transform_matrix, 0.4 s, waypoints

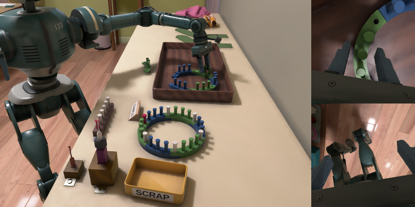R 294 -252 227, 0 0 -100, -28 -96 0, 110. L 412 625 48, 26 4 -96, 13 -99 0, 42. Base. Camera 1136 -317 554, -65 56 -52, 65 76 0
right matrix: 0.960 -0.280 0.002 0.294 -0.280 -0.960 0.000 -0.252 0.002 0.000 -1.000 0.227; gripper: 0.110
left matrix: 0.955 0.132 0.265 0.412 0.127 -0.991 0.035 0.625 0.267 0.000 -0.964 0.048; gripper: 0.042
base: 0.000 0.000 0.000

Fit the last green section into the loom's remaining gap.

right matrix: 0.960 -0.280 0.002 0.294 -0.280 -0.960 0.000 -0.251 0.002 0.000 -1.000 0.226
left matrix: 0.973 0.040 0.228 0.370 0.039 -0.999 0.008 0.608 0.228 0.001 -0.974 0.108
